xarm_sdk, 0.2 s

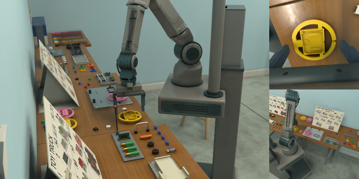R 279 314 46, 0 0 -100, 91 41 0, 110. Base. Camera -95 1601 674, 24 -90 -37, -97 -25 -3
arm.set_servo_cartesian([279.4, 313.6, 46.2, -179.9, -0.3, 114.5])
arm.set_gripper_position(850)
base.move(0.0, 0.0, 0.0)

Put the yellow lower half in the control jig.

arm.set_servo_cartesian([280.5, 313.5, 37.2, -179.9, -0.3, 114.5])
